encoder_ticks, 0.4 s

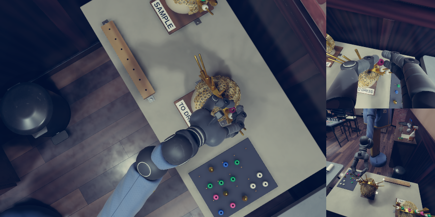R joints 17 26 36 100 22 -79 80, 681 -949 328, 44 -64 -63, -80 -60 6, 8, tips 0 -15 176, 15 12 176, -15 19 178. Torso joints 786. Base. Camera 575 -757 1520, 9 1 -100, -2 -100 -1
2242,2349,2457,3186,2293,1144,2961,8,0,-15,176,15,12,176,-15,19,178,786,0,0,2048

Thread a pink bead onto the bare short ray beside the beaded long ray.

2240,2342,2457,3181,2295,1159,2960,0,0,-13,175,15,14,177,-15,13,176,786,0,0,2048
